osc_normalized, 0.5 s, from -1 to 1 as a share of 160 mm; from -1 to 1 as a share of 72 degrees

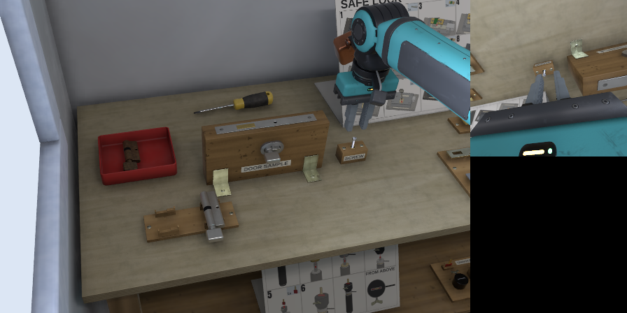R 516 -384 121, 3 -2 -100, 72 70 0, 22. Base. Camera 307 473 800, 37 -64 -68, -86 -52 2

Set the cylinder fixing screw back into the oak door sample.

[0.007, -0.095, -0.115, 0.012, 0.012, -0.001, 0.61, 0.000, 0.000, 0.000]
